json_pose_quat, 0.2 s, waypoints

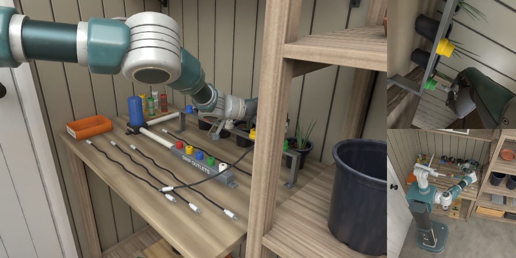R 760 -357 163, 30 -92 -24, 95 31 1, 0, tips 18 38 106, 18 58 108, 6 45 63, -10 43 56, -22 42 51. Base. Camera 113 -748 480, 57 71 -41, 78 -63 -2
{"arm": {"position": [0.760, -0.357, 0.163], "rotation": [0.499, 0.467, 0.636, -0.359], "gripper": 0.000, "thumb": [0.018, 0.038, 0.106], "index": [0.018, 0.058, 0.108], "middle": [0.006, 0.045, 0.063], "ring": [-0.010, 0.043, 0.056], "little": [-0.022, 0.042, 0.051]}, "base": [0.000, 0.000, 0.000]}

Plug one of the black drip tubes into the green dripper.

{"arm": {"position": [0.752, -0.359, 0.161], "rotation": [0.491, 0.465, 0.642, -0.361], "thumb": [0.023, 0.065, 0.085], "index": [0.027, 0.026, 0.078], "ring": [-0.011, 0.043, 0.056], "little": [-0.021, 0.041, 0.051]}}
